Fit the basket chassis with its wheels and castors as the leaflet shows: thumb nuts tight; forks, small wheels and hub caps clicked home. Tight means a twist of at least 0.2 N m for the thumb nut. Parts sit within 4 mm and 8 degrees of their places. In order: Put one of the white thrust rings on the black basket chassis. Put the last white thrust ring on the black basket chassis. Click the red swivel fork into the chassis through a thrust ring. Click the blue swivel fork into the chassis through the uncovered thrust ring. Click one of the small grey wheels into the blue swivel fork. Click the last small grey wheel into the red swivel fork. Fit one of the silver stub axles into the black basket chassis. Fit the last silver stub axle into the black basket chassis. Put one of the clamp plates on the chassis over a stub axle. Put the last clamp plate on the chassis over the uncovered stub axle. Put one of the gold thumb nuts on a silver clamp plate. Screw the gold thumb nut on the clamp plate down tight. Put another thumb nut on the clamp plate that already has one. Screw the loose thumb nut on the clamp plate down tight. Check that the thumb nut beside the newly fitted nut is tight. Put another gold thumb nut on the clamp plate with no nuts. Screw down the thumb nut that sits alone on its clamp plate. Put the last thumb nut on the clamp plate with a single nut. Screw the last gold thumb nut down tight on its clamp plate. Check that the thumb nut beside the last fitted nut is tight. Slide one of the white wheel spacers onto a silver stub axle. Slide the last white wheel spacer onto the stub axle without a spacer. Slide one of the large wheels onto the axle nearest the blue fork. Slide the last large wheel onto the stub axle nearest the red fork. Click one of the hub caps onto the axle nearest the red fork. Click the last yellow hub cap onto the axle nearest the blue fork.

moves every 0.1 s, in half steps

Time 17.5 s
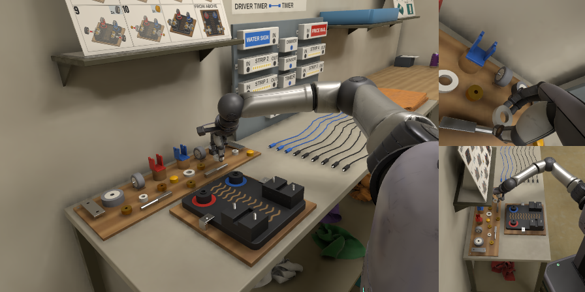C524 R496595453500600500470500595028t513518605i520558605m505557605r492535547e579546419

R549440355501482502500t501511498i499495499
R550446357500482500500t501512497m499495498
R547456366502482499500
R535486401i499494499
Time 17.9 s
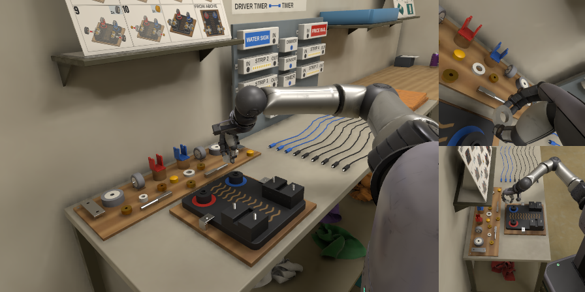C524 R504586431499600501460498592027t513519604i520558605m505557605r492536547e589550417

R522516437t501511498
R510526469499496498500
Rt500507499i500495499m501497499
hold
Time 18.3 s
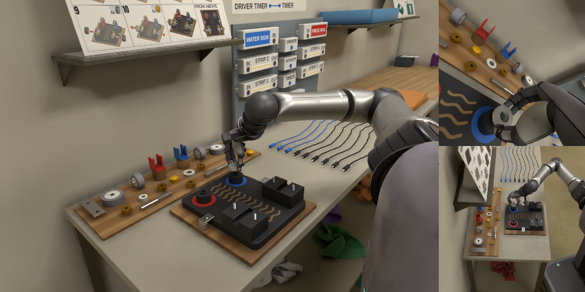C524 R507588424499600502457498590027t513518604i520558606m505557605r492536547e592552416

hold
hold
R499500498
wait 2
R499500498
R497500499
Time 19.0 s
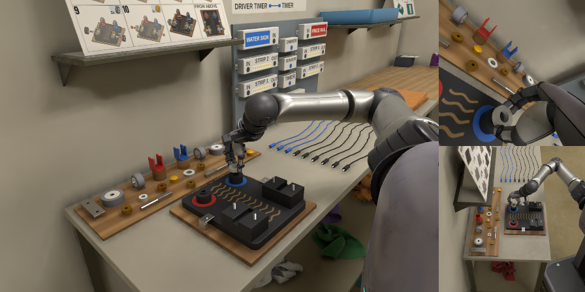C524 R507589424499600501457499590027t513518604i520558606m506557605r492536547e592552416

hold
hold
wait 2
R501506497498500504500
R503514498497500507500
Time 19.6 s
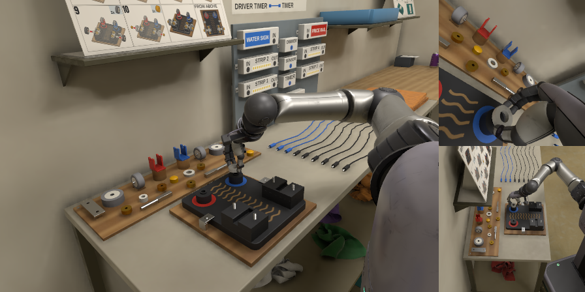C524 R506589424499600501457499590027t513518604i520558606m506557605r492536547e592552416

R503520498
R503520498
R501514497
hold
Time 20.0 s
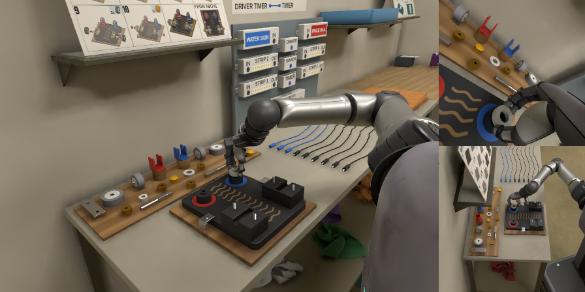C524 R507592424497600500457499590027t513518604i520558606m506557605r492536547e594553416

hold
hold
hold
R499500498
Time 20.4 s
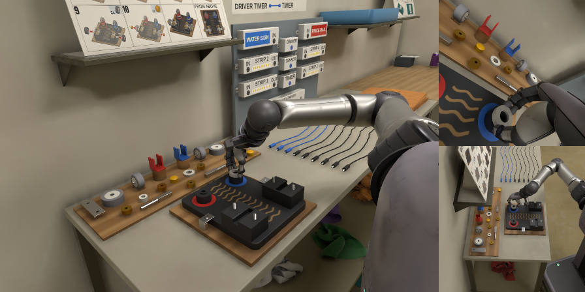C524 R507593424496600500457499590027t513518604i520558606m506557605r492536547e594554416

Rt501506499i499496499m500498500
Rt500502500i500499500m500499500
Rt500499500i500501500m500501500
Rt500498500i500502500m500502500
Rt500497500i500504500m500504500
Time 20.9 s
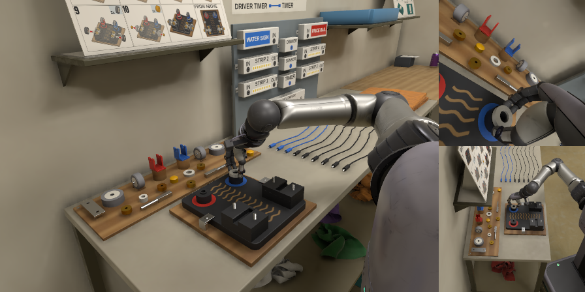C524 R507593424496600500457499590031t513516605i520559606m506558605r492536547e594554416

Rt500496500i500505500m500505500
R499500498i500506500m500506500r500499504
Rt500498500
Rr500499505
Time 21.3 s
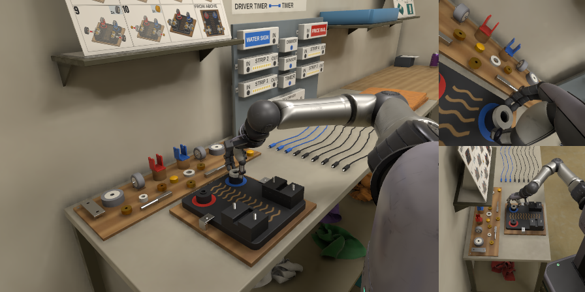C524 R507593424497600500457499590040t513513605i520565606m506565605r492535550e594554416

Rr500499504
R497496499500498500500r500499504
R491476504500490500500
R477458513500474500500
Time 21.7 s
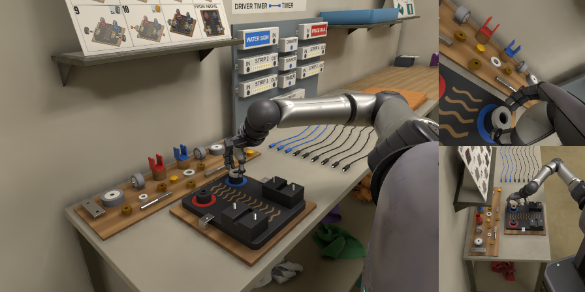C524 R506591424497600500455499589041t513512605i520566606m506565605r492534555e594553416

R451462528502448499500
R428480544501420497500
R409496555502400499500
R401504560502390499500m500501500
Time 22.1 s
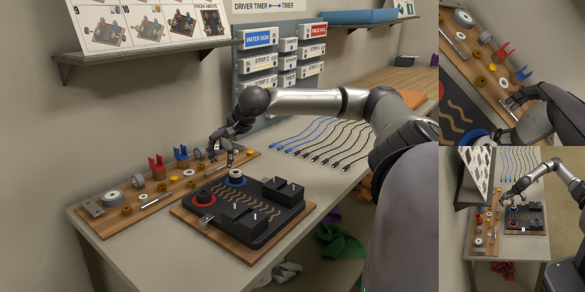C524 R496589430499600498423501563041t513512605i520566606m506565605r492534555e591551417

R400508563503388501500e425464517
R399508564504388502500
R400510563504394502500
R406514557503402505500
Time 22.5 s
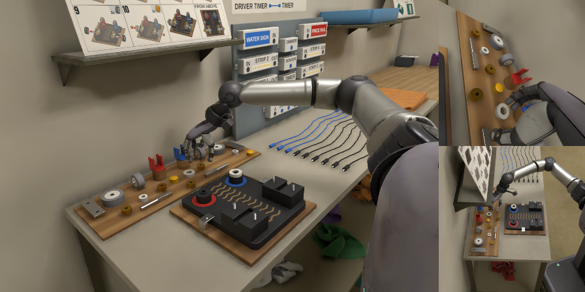C524 R481590440502600498400502509042t513512605i520566606m506566605r492534555e577545419

R429528541503426505500
R453540523502452506500
R477536509
R491522501502490503500
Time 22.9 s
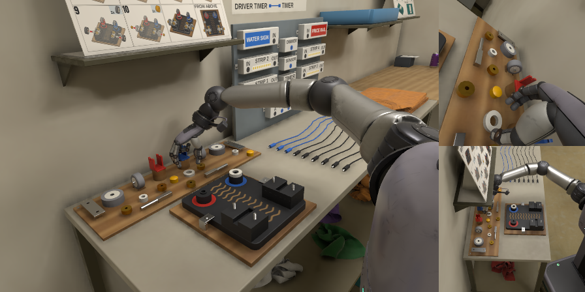C524 R473595444500600499401500483042t513512605i520566606m506566605r492534555e562544419

hold
hold
hold
R502500499
R502502499
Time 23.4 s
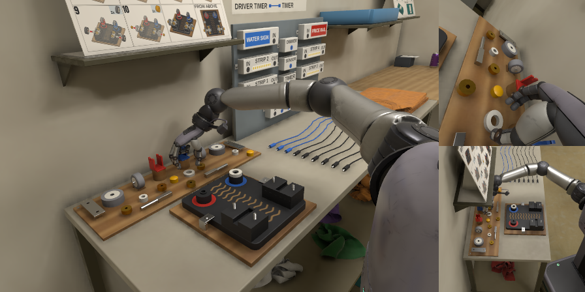C524 R473597444499600500402499482042t513512605i520566606m506566605r492534555e562545419

R500512500
R500526500
R500536500
R500538500499500498500
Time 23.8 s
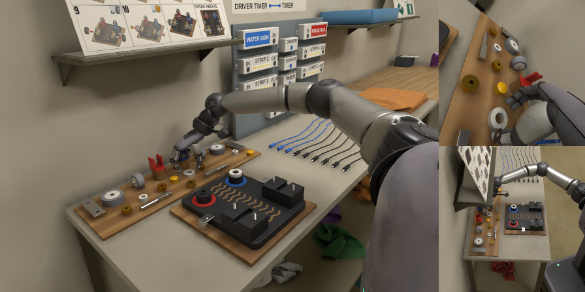C524 R473600445500600500402500482042t513512605i520566606m506566605r492534555e561546419

R500528500
R501516497
hold
Rt500504500i500495500m500496500
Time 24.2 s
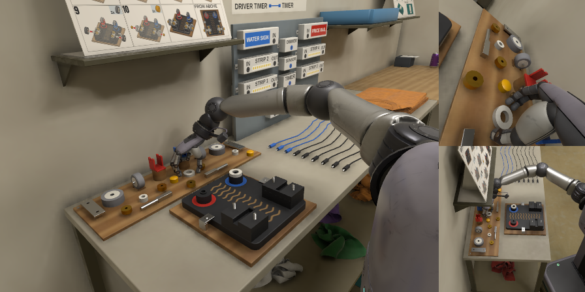C524 R473603445500600500402500482042t513512605i520566606m506566605r492534555e560547419

Rt500505500i500494500m500495500
hold
Rt500505500i500494500m500495500
Rt500505500i500494500m500495500
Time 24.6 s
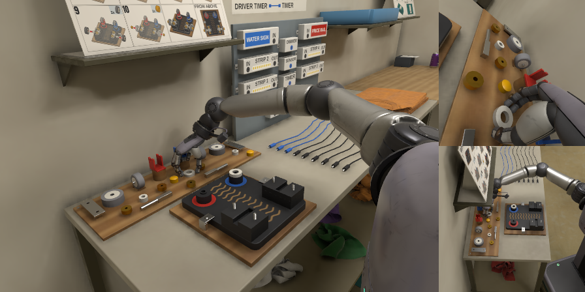C524 R473603445500600499402500482032t513515605i520560606m506560605r492534555e560547419

Ri500493500m500495500
Rt500505500i499493500m500495500
Rt500501500i499492500m499500500
Rt500505499i499496499m500499499
R503504501502500499500t501510498i499495498m500497499r500500498
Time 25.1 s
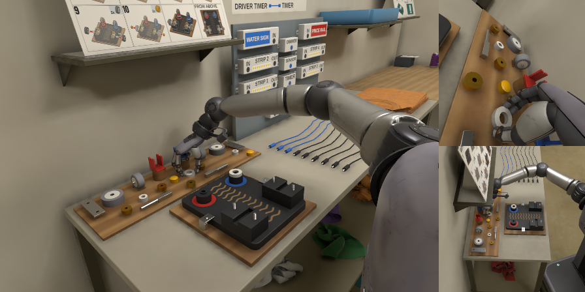C524 R472603444499600499402499482029t512516605i520556607m505557605r492534555e560547419

Rt501515497i499493497m500494498
R503504501t501513497r500500497
Rt501513497i499491498
Rm500494498r500500498
Rr500500498
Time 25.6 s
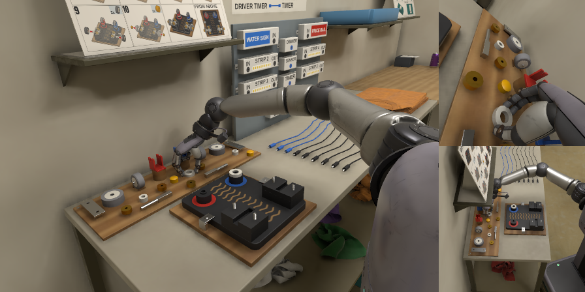C524 R473603445500600500402500482026t513518604i521557606m505557605r492534552e560547419

hold
Rr500500498
hold
Rr500501498
R502498496
R508474483499502498500
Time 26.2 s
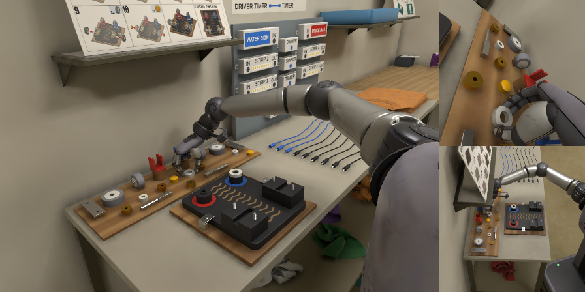C524 R473603445499600500402499482026t513518604i521557606m505557605r492535549e560547419

R513448459500504500500r500501499e538484503
R525430420500510500500e572484502
R537428380500514500500
R546434355500516500500
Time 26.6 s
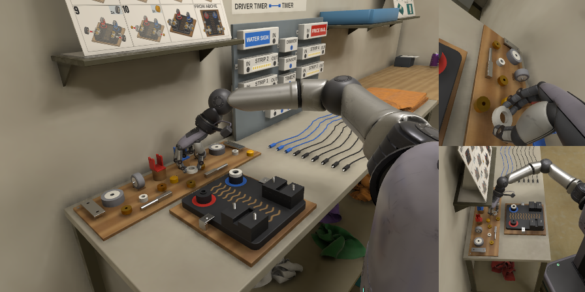C524 R477594432500600500401500487026t512518604i521556606m505556605r492536548e569544419

R548440344499518503500
R547446342499518503500
R544456351498518501500
R534484387498514501500
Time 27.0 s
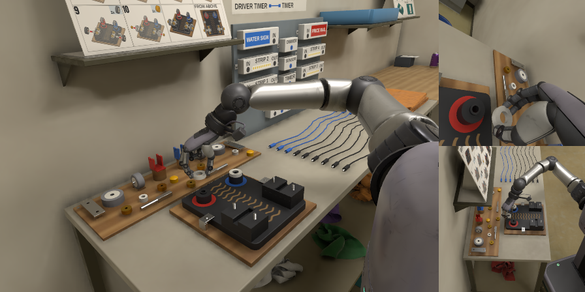C524 R484586409499600500400499497026t512518604i521556606m505556605r492536548e581545419

R522516429
R511526463
hold
hold
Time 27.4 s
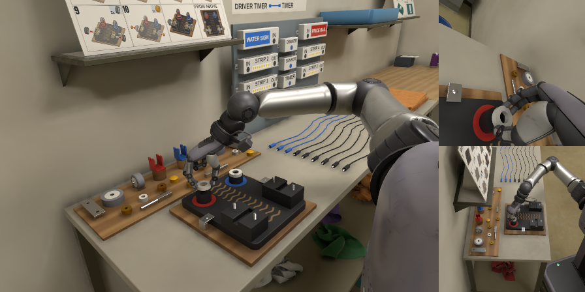C524 R486589403499600499400499499026t512518604i521556606m505556605r492536548e583546418

hold
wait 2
R497506499
R496514501501500502500
R496520501
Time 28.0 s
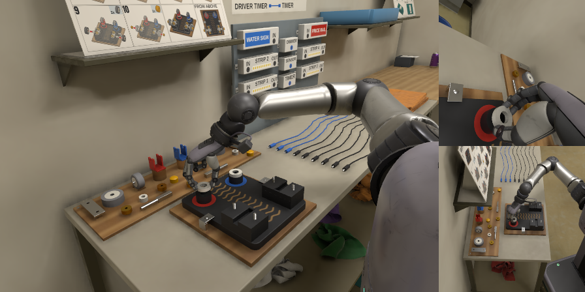C524 R486590403499600499400499499026t512518604i521556606m505556605r492536548e583547418

R497520499t502513498r500501499
hold
hold
hold
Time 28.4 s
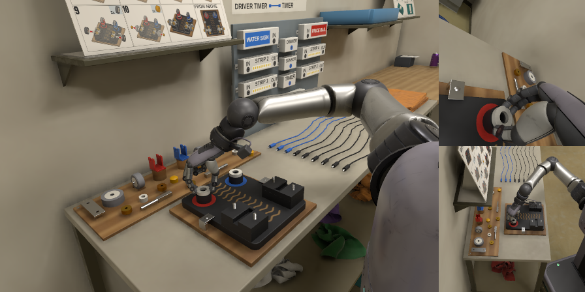C524 R486592403498600500400498499026t513518605i521556606m505556605r492536547e583547418

R499500498
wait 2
R499500498
R499502498t502510498i499494498m500496499
Rt501503500i500498500m500499500
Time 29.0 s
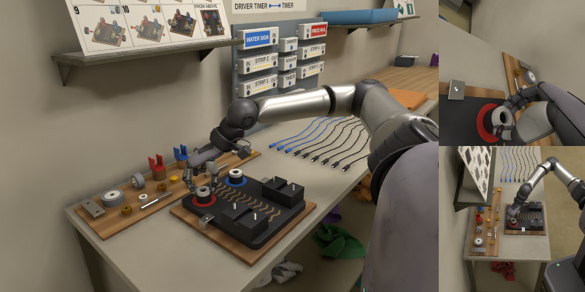C524 R486593403498600500400498499027t513517605i521556606m506556605r492537547e583547418

Rt500499500i500501500m500501500
Rt500498500i500502500m500502500
Rt500497500i500503500m500503500
Rt500496500i500504500m500504500
Rt500494500i499509500m500507500r500499504
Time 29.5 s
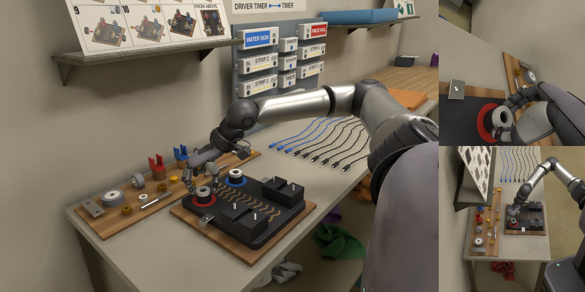C524 R486593403498600500400498499033t513514605i521560606m506559605r492537547e583547418

Rt500497499i499507499m500506500r500497505
Rt500500499i499504499r500498505
Rr500499504
R499494498503498501500t500502500r500500504
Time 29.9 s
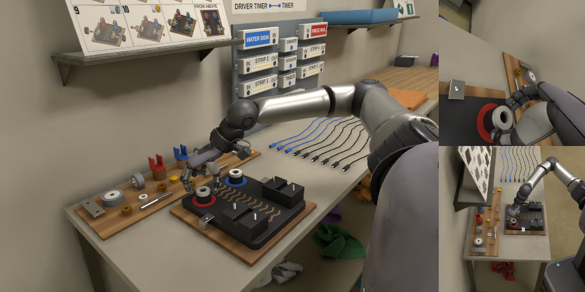C524 R486593403498600500400498499042t513512604i520566605m506565605r492534552e583547418

R491472508506494501500
R479452522508486502500m500501500
R451448553518470502500
R426456579527452504500
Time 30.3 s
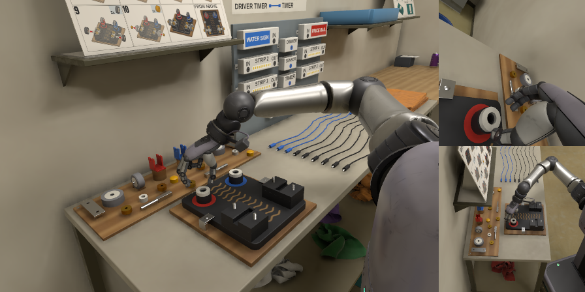C524 R484589405498600502400498495041t513513604i520566605m506566605r492534555e581545419

R406466600533440506500e413470504
R398470610536436510500t500499500
R396474614538434513500
R396474614538432517500
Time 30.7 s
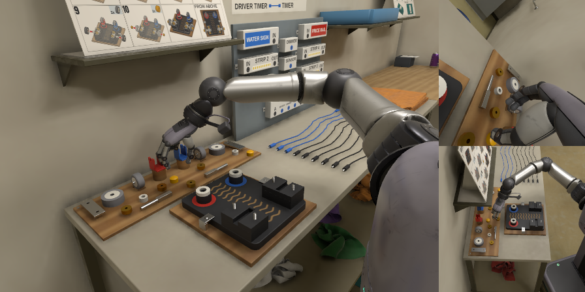C524 R468583423490598519408498461041t513513604i520566605m506566605r492534555e566540419

R401480611537434519500
R412488601532440519500
R436510573523456516500
R462530543515474512500
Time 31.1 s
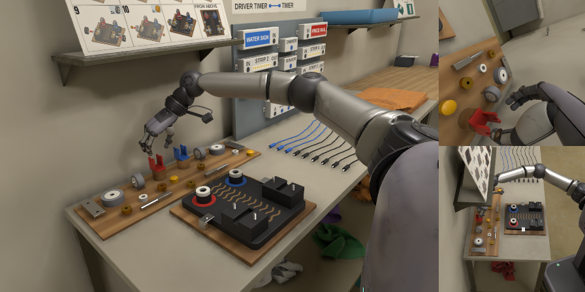C524 R454581438475593528424500435041t513512604i520566605m506566605r492534555e548542415

R485532520509488506500
R496520508
hold
hold
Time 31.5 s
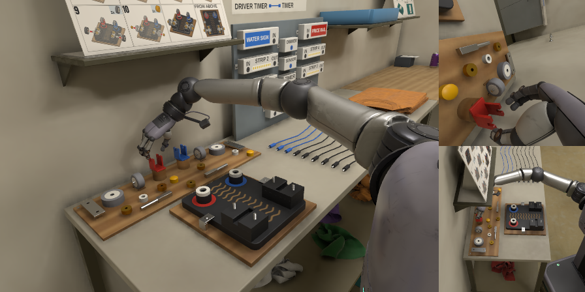C524 R450585442470590530430500429041t513512604i520566605m506566605r492534555e544544414

hold
R501498497
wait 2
R502496496
hold
R502496496
hold
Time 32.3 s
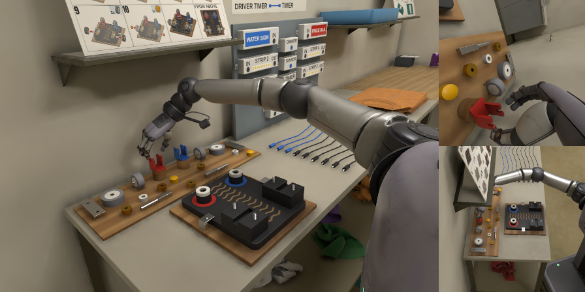C524 R451585442470590531429500429041t513512604i520566605m506566605r492534555e545544415

hold
R501516497500498500500
R499534498
R499548498
R499548498
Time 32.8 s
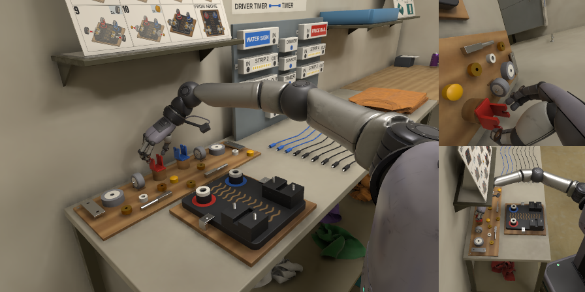C524 R450589442469590530430500429041t513512604i520566605m506566605r492534555e544546415

R501534497
hold
hold
Rt500504500i500496500m500496500
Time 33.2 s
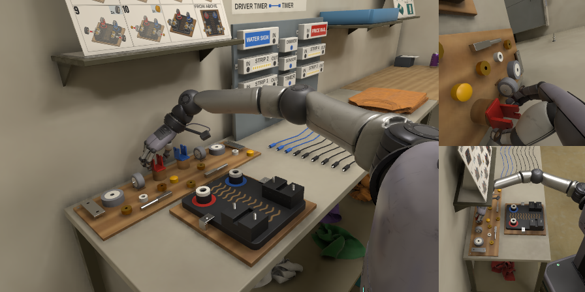C524 R450593442469590530430500428041t513512604i520566605m506566605r492534555e544547415

Rt500505500i500495500m500495500
Rm500495500
Rt500504500i500496500m500495500
Rt500504500i500496500m500495500
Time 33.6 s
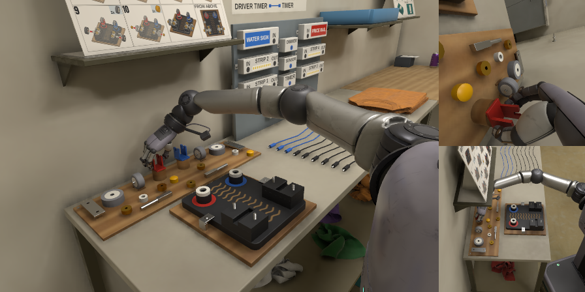C524 R450594442469590530430500428031t513517604i520561605m506561605r492534555e544547415

Ri500496500m500495500
Rt500499500i500495500m499500500
Rt500507499i500498500m500497499
Rt501515497i499495499m500494498r500500497
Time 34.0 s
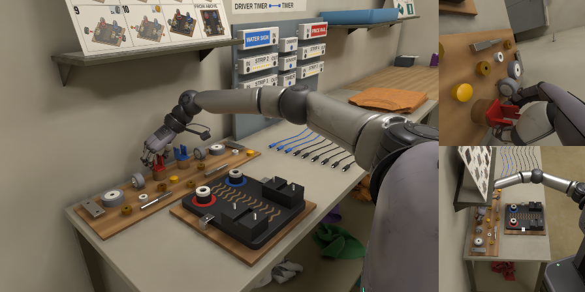C524 R450593442469590530430500428028t513518605i520558606m505558605r492534555e544547415

Rt501522494i499493497m500490496
Rt501520494i499492497
Rt501520494i499490497m499489496r500500498
Rr500500498
Rr500500498
hold
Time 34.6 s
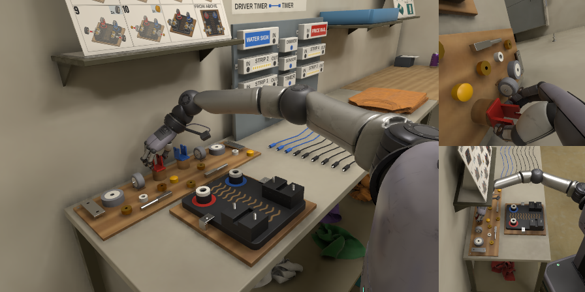C524 R450594442469590530430500428026t513520604i520558605m505558605r492534550e544547415

Rr500500498
hold
R501492497
R501460497r500501498
R504424495e503476501
R517404479e529468507
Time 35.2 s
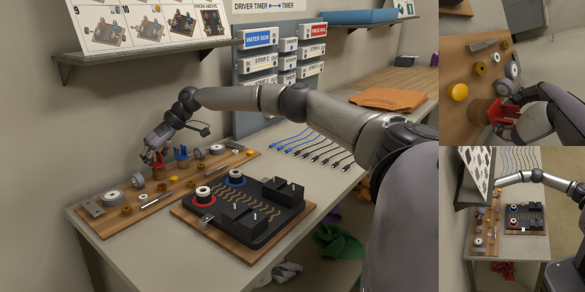C524 R450591442469590530430500428026t513520604i520558605m505558605r492535548e544546415

R538408457
R567432425r500501499
R593456395
R612476373
